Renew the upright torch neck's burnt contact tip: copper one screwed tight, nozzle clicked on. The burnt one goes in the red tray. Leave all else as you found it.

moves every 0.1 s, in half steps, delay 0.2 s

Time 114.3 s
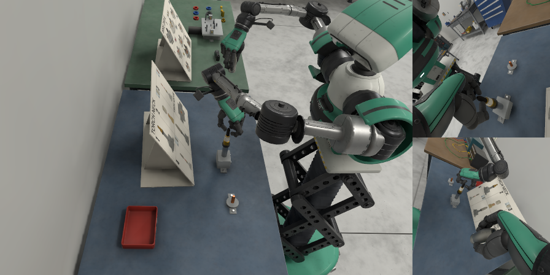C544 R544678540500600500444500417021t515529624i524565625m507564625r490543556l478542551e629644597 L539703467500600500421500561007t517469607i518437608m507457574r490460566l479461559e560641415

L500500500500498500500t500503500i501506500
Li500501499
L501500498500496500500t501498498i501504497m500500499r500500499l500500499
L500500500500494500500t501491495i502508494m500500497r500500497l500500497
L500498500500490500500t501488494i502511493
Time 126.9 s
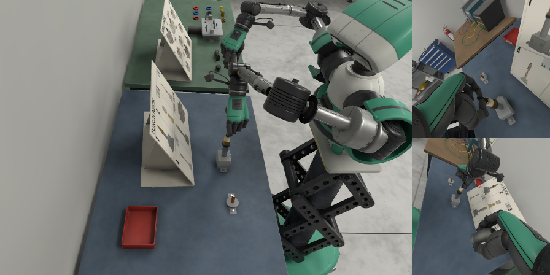C544 R544678540500600500444500417021t515529624i523565625m506565625r490543556l478542551e629644597 L539702467500600500499500600001t518465606i519443608m507455563r490457556l478458551e563625419

L503500499500506500500
L500500500500512500500t500502500i500498500
L500498500500520500500t500503500i500498500
L501498498500538500500t500505502i499494500m500500501r500501501l500500501e506482491
L501498498500558500500t499503500m500501505r500502504l500502504
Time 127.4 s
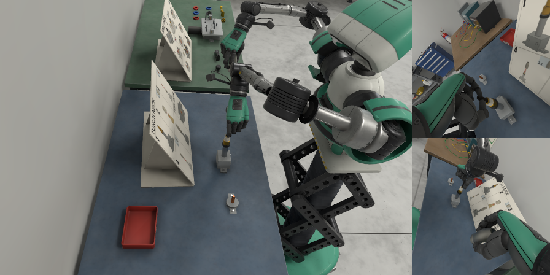C544 R544678540500600500444500417021t515529624i523565625m506565625r490543556l478542551e629644597 L539702467500600500506500600004t519467606i519441608m507455563r490457556l478458551e563625418

L499498497502586501500t499500500m500501506l501503504
L499498497502606501500t499499499i500500499m500500506r500502506l501501503e515468441
L499498497500616500500m499500506r500500504l501502503
L501498498500618500500m499500505r500500504l501502503e524476415
L499498497500618500500r500500502l501501503
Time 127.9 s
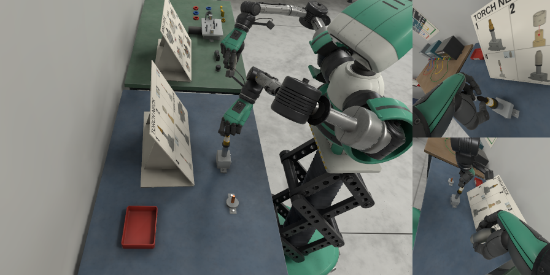C544 R544678540500600500444500417021t515529624i523565625m506565625r490543556l478542551e629644597 L538702466500600500571500571008t518470606i518436608m507456570r490459561l478460555e566619410

L498500499500618500500m500500502r500500502e533494397
L498500499502618501500r500500502
Rt501517495 L500498500502614501500l500499501e539510408
L498500499502596501500r500501501
L498500499502578501500e524494467
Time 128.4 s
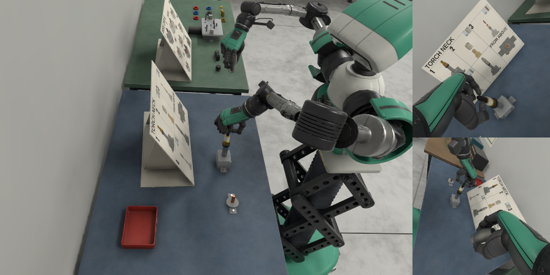C544 R544678540500600500444500417021t515529624i523565625m506565625r490543556l478542551e629644597 L538702466501600499595499470008t517470606i518436607m506456574r490459565l479462558e573616385

L498500499503568499500l500500501
L496498500503566499500
L495496502502562501500e496546473
L495498502502560501500e488586461
L496500498501562498500e484606465
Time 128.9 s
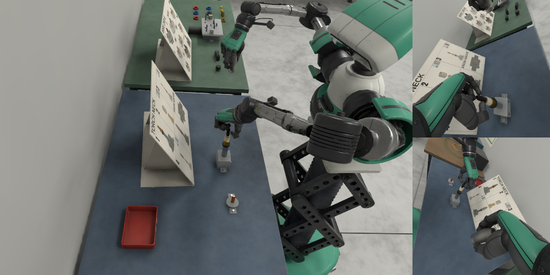C544 R544678540500600500444500417021t514529624i523565625m506565625r490543556l478542551e629644597 L538702467500600499553500415008t517470606i518436607m506456574r490460566l479461560e579616376

L498500499500574500500e478618485
Re500498500 L500500500500588500500e474618507
L500502500500598500500
L499498502500608500500
L503504503498616499500
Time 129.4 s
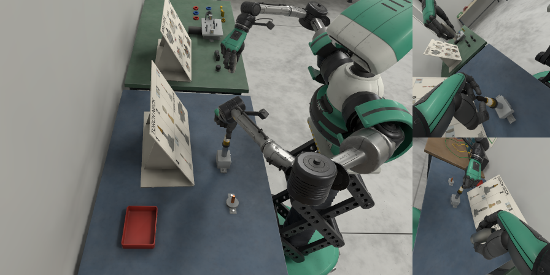C544 R544678540500600500444500417021t514529624i523565625m506565625r490543556l478542551e629645597 L538702467500600500488500401008t517470606i518436607m506456574r490460566l479461560e573643370

L500502504498620499500e452514603
L500502504498620499500e461496607
L503500503497620501500e469484608
L504498502497620503500
L502500501497620503500e485476595
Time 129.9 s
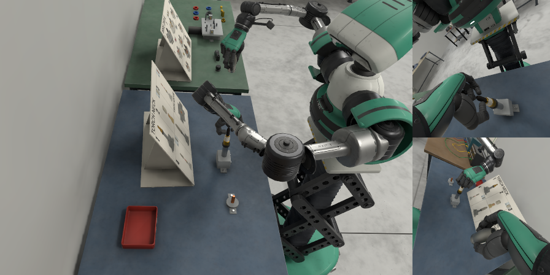C544 R544678540500600500444500417021t514529624i523565625m506565625r490543556l478542551e629644597 L538702467501600501407501462008t517470606i518436607m506456574r490460566l479461560e563651392

L502500501497612501500e494460578
L501498498497592503500e499456556
L499496497497564503500e502458538
L499500497497532503500
L501500498497510501500
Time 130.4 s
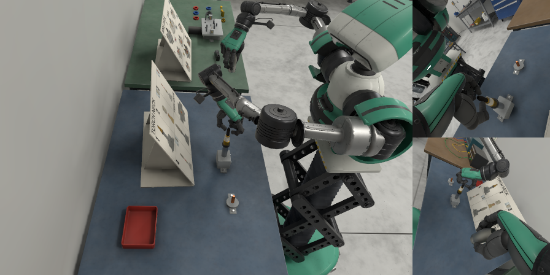C544 R544678540500600500444500417021t514529624i523565625m506565625r490543556l478542551e629644597 L539702468501600501416500554008t517470606i518436607m506456574r490460566l479461560e560643413

hold
Rt503517495
L500498500t500496500i500504500
Lt500495500
L500496500500498500500i500505500
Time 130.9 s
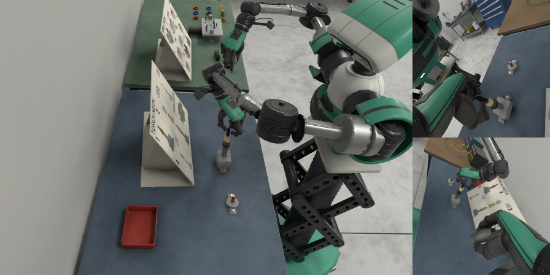C544 R544678540500600500444500417021t514529624i523565625m506565625r490543556l478542551e629644597 L539702467500600500421500561008t517469606i518437607m506456574r490460566l479461560e560641416

Lt500499500i501505500
Lt500503500i501505500
L501500498500498500500t500502500i500501500
Lt501496497i501504497m500500498r500499498l500500498
L500500500500496500500t501490495i501508494m500500497r500500497l501500497
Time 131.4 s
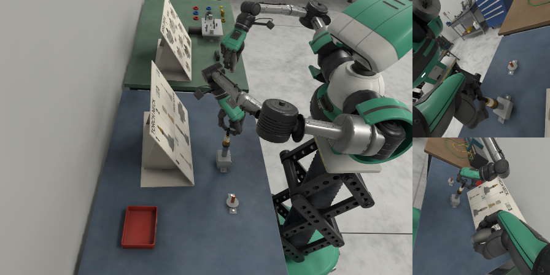C544 R544678540500600500444500417021t515529624i523565625m506565625r490543556l478542551e629644597 L539702467501600500420501560003t517467606i519443608m506456574r490460566l479461560e560640416

L499500502500492500500t501488494i502510493m500500497r500500497
L500498500500488500500t501490495i502510494m500500497r500500497l501499497
L500498500502476501500t501489495i502512494m500500497r500500497
L499498502500456500500m500500497r500500497l500500498
L498500499499432502500m500500497r500500497l500500498e500504468
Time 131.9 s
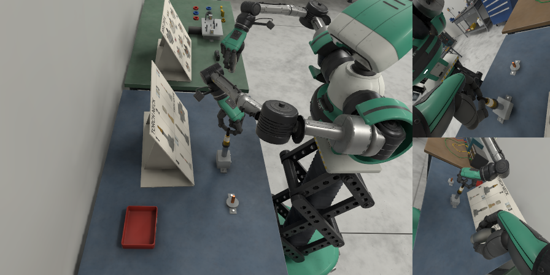C544 R544678540500600500444500417021t515529624i523565625m506565625r490543556l478542551e629644597 L539702467501600500416501554000t518465605i519443607m506456570r490460562l479460556e560641415

L496500498501408503500m500500497l500500498
L497500497502390501500m500500497r500499497l500499498e506504422
L497500497503382499500
L498500495500380500500m500499497l500499498e524496398
L498500495502380501500t502489494r499499499e537482392
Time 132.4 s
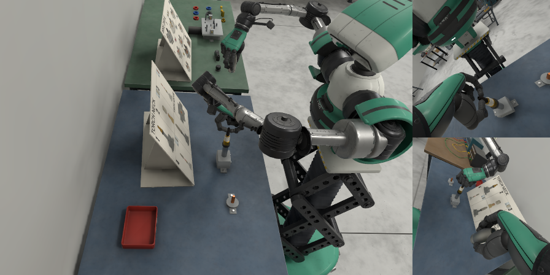C544 R544678540500600500444500417021t515529624i523565625m506565625r490543556l478542551e629644597 L538701468500600500402500480000t517465606i522444608m506456565r490459558l479460553e560642404

L499500493502380501500
L499500493502382501500e551466406
L500500494502388501500r500498499l500499500
L502500494502402501500e542442454
L502500494502412501500
